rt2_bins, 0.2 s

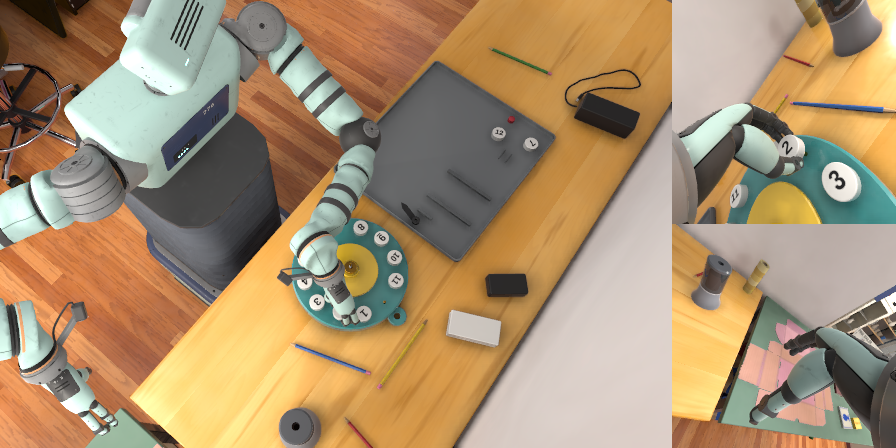R 361 -482 262, 1 0 -100, 94 -34 0, 81, tips 13 -10 103, 18 89 104, 3 90 105. L 561 -82 65, 0 0 -100, -98 22 0, 27, tips 13 -20 104, 20 -59 105, 5 -60 105. Base. Camera 718 -311 1198, -23 31 -92, 79 61 1

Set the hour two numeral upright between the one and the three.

0 128 128 128 128 128 128 0 128 128 128 128 128 128 128 128 128 128 127 123 128 128 129 217 128 128 128 128 128 128 128 128 128 128 128 128
